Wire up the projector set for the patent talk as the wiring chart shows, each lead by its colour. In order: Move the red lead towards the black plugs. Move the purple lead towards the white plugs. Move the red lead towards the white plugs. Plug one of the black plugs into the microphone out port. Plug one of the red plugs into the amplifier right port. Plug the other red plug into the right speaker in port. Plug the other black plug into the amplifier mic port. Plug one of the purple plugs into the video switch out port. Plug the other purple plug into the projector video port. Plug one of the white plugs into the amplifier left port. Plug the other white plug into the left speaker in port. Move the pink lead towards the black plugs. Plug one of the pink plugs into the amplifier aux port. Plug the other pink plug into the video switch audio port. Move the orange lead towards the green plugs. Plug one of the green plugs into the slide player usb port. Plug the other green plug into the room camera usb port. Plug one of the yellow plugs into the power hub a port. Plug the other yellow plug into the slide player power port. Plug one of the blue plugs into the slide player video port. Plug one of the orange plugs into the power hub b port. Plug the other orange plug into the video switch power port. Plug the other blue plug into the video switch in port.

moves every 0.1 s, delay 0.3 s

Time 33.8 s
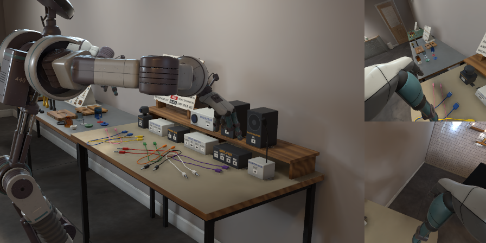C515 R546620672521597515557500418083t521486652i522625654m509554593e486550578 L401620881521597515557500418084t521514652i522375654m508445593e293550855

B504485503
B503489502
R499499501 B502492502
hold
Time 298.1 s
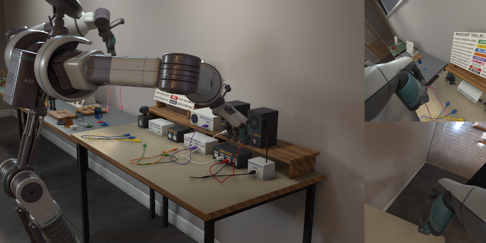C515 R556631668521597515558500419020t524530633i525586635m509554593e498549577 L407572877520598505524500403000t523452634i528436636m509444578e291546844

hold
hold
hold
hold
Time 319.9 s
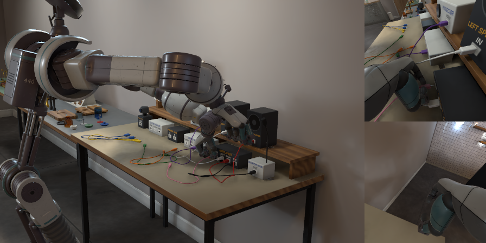C515 R556631668521597515558500419020t524530633i525586635m509554593e498549577 L536685779537592509570479431000t522454633i527428637m509444579e441586796

L500500500
hold
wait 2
L500500500501499499500
L501501501503499497500
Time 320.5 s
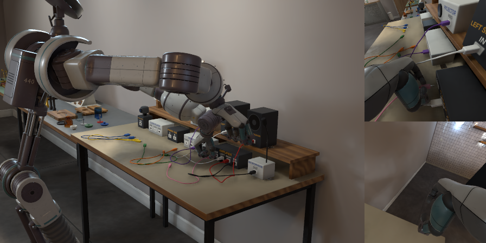C515 R556631668521597515558500419020t524530633i525586635m509554593e498549577 L535684779537592509570479431000t522454633i527428637m509444579e440586796

L503502503504499496500
L505502505504499496500
L506501505503499497500
L504500504
L503500503
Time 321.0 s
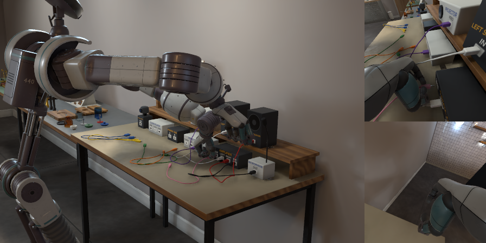C515 R556631668521597515558500419020t524530633i525586635m509554593e498549577 L536685780541590513570479432000t522454633i527428637m509444579e441587795

hold
hold
hold
hold
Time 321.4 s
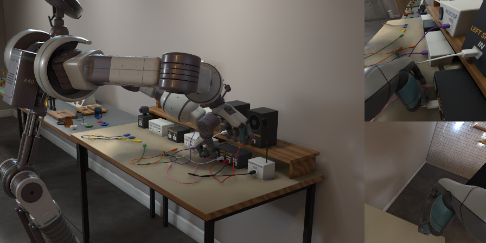C515 R556630668521597515558500419020t524530633i525586635m509554593e498549577 L537685780542589516570479432000t521454633i527428637m509444579e441587795

hold
hold
L501500501
L500500500
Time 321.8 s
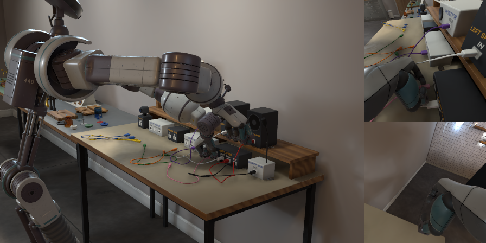C515 R556631668521597515558500419020t524530633i525586635m509554593e498549577 L537685781542589516570479432000t521454633i527428637m509444579e441587795

L497500498
L495500496
L494500496
L496500497
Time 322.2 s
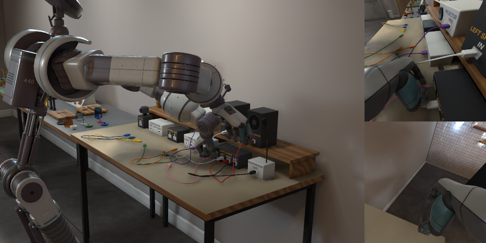C515 R556631668521597515558500419020t524530633i525586635m509554593e498549577 L537685780542589516570479432000t521454633i527428637m509444579e441587795

L498500498
hold
hold
hold
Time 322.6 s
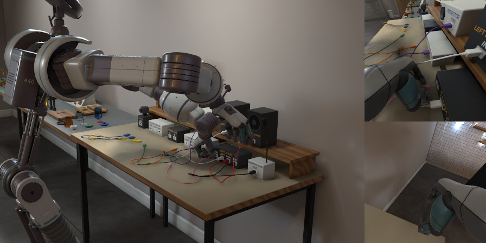C515 R556631668521597515558500419020t524530633i525586635m509554593e498549577 L535685779543589515570479432000t522454633i527428637m509444579e440587796

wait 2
L500498501501499500500
L502497501
L505496503501499500500
L507496504501499500500
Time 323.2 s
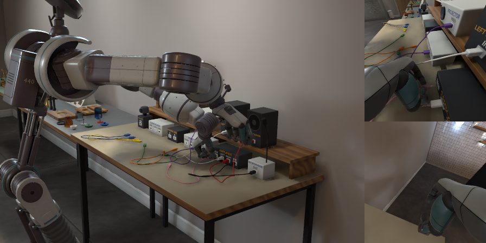C515 R556631668521597515558500419020t524530633i525586635m509554593e498549577 L535685779542589516570479432000t522454633i527428637m509444579e440587796

L507497504
L505499503
L503500502
hold
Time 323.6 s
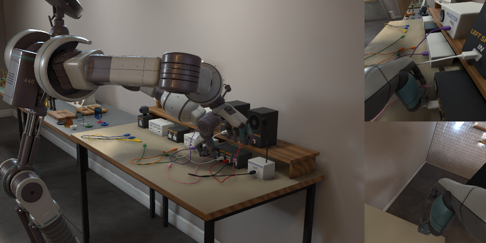C515 R556631668521597515558500419020t524530633i525586635m509554593e498549577 L537683780542589518571480433000t522454633i527428637m509444579e442586794

hold
L502500502
L503500503500499499500e499506499
L505500504500498499500e499509497
L507500505e499510496
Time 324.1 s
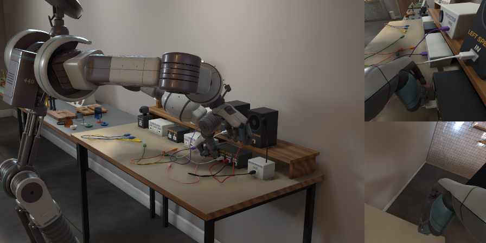C515 R556631668521597515558500419020t524530633i525586635m509554593e498549577 L538683781542589518571480433000t522454633i527428637m509444579e442586794

L507500505e500509496
L505500505501500500500e499509498
L505500505t508473484i507528480e499509498
L506501505e499509497
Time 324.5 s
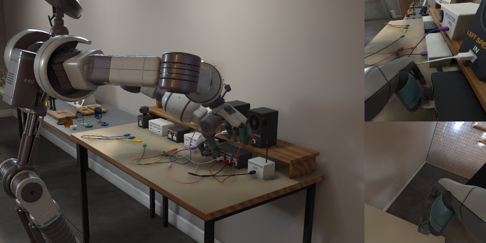C515 R556630668521597515558500419020t524530633i525586635m509554593e498548577 L539683781542589518572479434000t521454633i527428637m509444579e441590793

L507501505e499508496
L507500506e499507496
L506500505500499500500e499508497
L506501505e499508496
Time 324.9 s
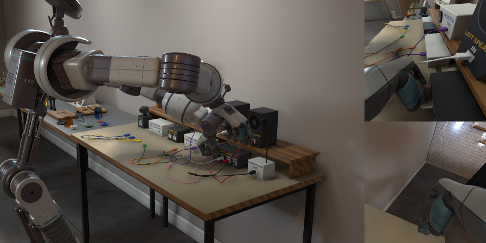C515 R556630668521597515558500419020t524530633i525586635m509554593e498549577 L540683782542589519572480434000t519454632i527428637m509444579e440593792

L506501505e499508496
Le498507496
L504501504
L503501502
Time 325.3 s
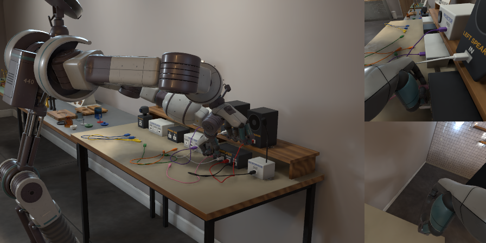C515 R556630668521597515558500419020t524530633i525586635m509554593e498549577 L541683783542589519573480434000t519453632i527428637m509444579e440596791

L501500501
hold
hold
hold
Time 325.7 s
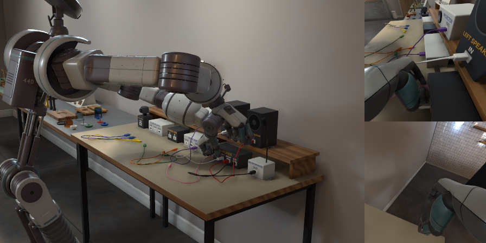C515 R556630668521597515558500419020t524530633i525586635m509554593e498548577 L541683783542589520573480435000t519453632i527428637m509444579e439598791

L500500500
hold
hold
hold
Lt509474484
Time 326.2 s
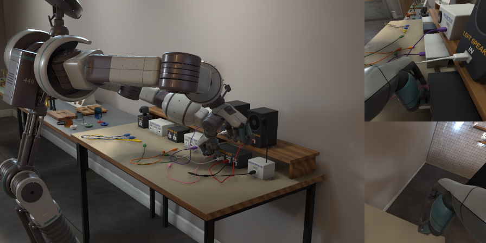C515 R556631668521597515558500419020t524530633i525586635m509554593e498548577 L541683783542589519573480434000t519454633i527428637m509444579e439598791

L501500501t507482489i504520486m500500503
Lt505499497i501504494m500502508
Lt504511501i499491498m500501509
Lt504513503i498489499m500500508
Lt503514503i498488500m500499507
Lt501507500i499495500m500500505
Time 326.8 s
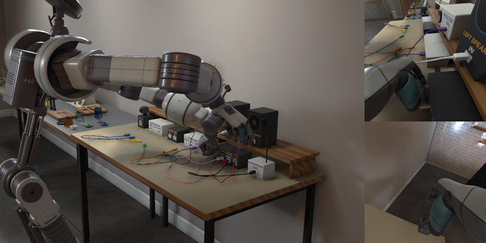C515 R556631668521597515558500419020t524530633i525586635m509554593e498548577 L541684783542589519573480434000t521455632i528428635m509446584e439598791

Li499500500
Li500502500
Lt501501500
hold
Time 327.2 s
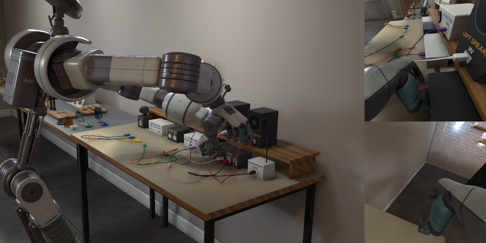C515 R556631668521597515558500419020t524530633i525586635m509554593e498548577 L541683783542589519573480434016t524467633i526416635m509446593e439598791

L499495499
L496489497t502500500
L489480492
L481473486t500499500
L470469480500497501500
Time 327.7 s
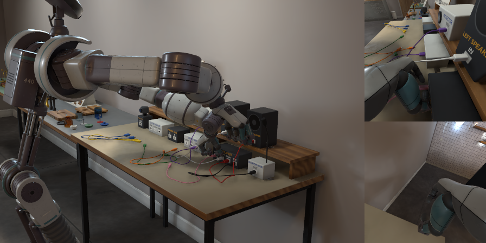C515 R556631668521597515558500419020t524530633i525586635m509554593e498548577 L541681783542589519573480434015t525468633i526418635m509446593e439597793

L462469474500494502500t499499500e494486517
L456477471501489504500e502478508
L456483471502484506500e510470500
L456490472502480507500e515469493
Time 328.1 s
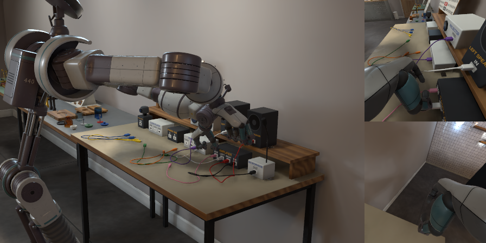C515 R556631668521597515558500419020t524530633i525586635m509554593e498548577 L530670775541589521575480437014t525467633i526418635m509446593e436592800

L455497473501478508500e515472490
L456503474500478509500e514475488
L456508475500478509500e513478486
L456516476500478509500e509491488
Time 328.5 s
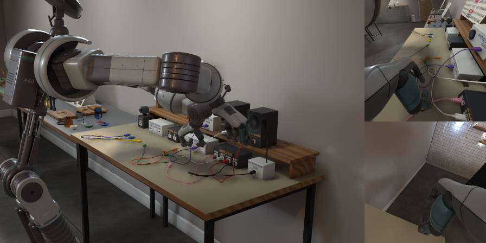C515 R556631668520597515558500419020t524530633i525586635m509554593e498549577 L511666765529590532589487457014t524466633i526418635m509446593e440581799

L459520478499479508500e502508494
L467526484499483507500
L477529492499488505500
L488525498499493503500
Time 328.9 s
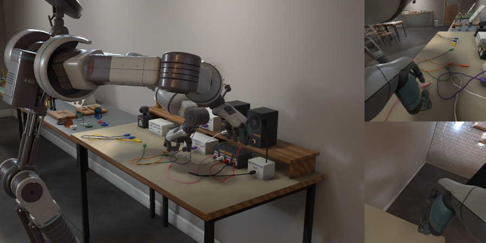C515 R556631668521597515558500419020t524530633i525586635m509554593e498548577 L493671755510592538599496484014t524466633i526418635m509446593e443577795

L494518501
L499509502
hold
hold
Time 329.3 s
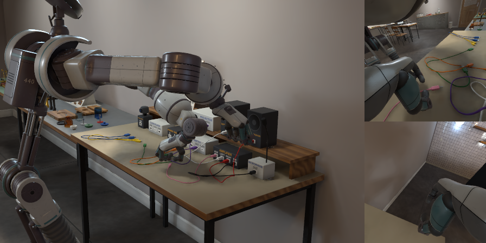C515 R556631668521597515558500419020t524530633i525586635m509554593e498548577 L487681754502593538600500495014t524466633i526418635m509446593e442584795

hold
L499501502
L499503505500501500500
L498507511
L498510515500501500500
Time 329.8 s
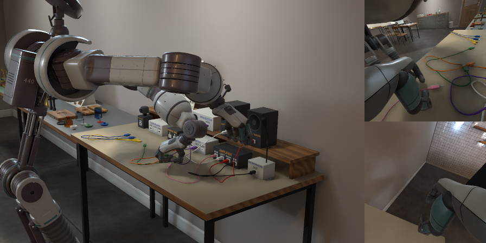C515 R556631668521597515558500419020t524530633i525586635m509554593e498548577 L487682754501593537600500495014t524466633i526418635m509446593e441585795

L498515515500501499500
L499517510
L500515505
L501510502
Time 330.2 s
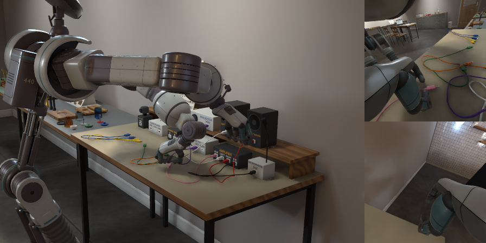C515 R556631668521597515558500419020t524530633i525586635m509554593e498548577 L486685759502593537600500494014t524466633i526418635m509446593e440586797

hold
hold
Lt499500501
Li500500501
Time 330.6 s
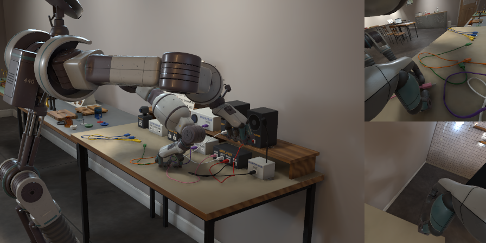C515 R556631668521597515558500419020t524530633i525586635m509554593e498548577 L486690761503593538600500493014t525466633i526418635m509446593e439588797

hold
Lt499497500i500503500
L500499500t499496500i500505500
Lt499496500
Li501505500
Lt500498500i501505500
Lt500498500i500505500
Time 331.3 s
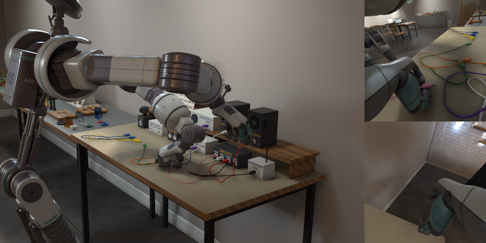C515 R556631668521597515558500419020t524530633i525586635m509554593e498548577 L486690760503593537600499493009t524463633i526421635m509446593e439588797

Lt500498500i500505500
Lt500497500i500505500
Lt500496500i501505500
Lt500501500i500501500
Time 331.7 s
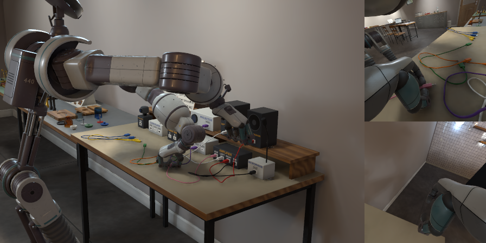C515 R556631668521597515558500419020t524530633i525586635m509554593e498548577 L486689761503593537600500493004t524461633i527427635m509446593e439588797

L500498500t501491496i502509495m500500498
L500493499t503481490i504518488m500501496
L500485499500501501500t504473484i505524482
L500475500500503501500t504474485m500500496
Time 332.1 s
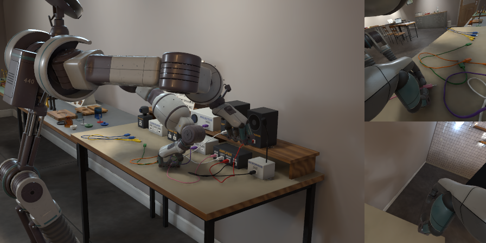C515 R556631668521597515558500419020t524530633i525586635m509554593e498548577 L486689760503593537600500493001t524459633i527430636m509446593e439588797

L500471505500508501500t504473485i506525482m500500496
L500472512501515502500m500500496
L501479519501521503500m500500496
L502486524501524504500i506526481m500500496
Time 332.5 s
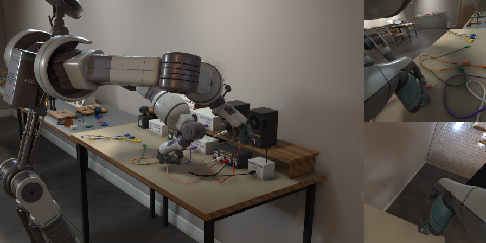C515 R556631668521597515558500419020t524530633i525586635m509554593e498548577 L486682760503593537600500491000t525457633i528431635m509446588e439582799

L505493527502524504500
L509499529503524503500m500500496
L513505530503523503500
L516509531502521502500
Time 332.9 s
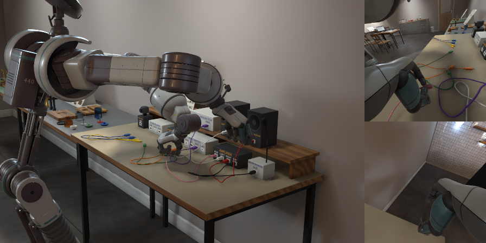C515 R556631668521597515558500419020t524530633i525586635m509554593e498548577 L487674768510593536593504462000t524457633i527430636m509446583e439573803

L520513532502518502500m500498499
L525515533502514501500
L529516530502510500500
L528515525501506499500
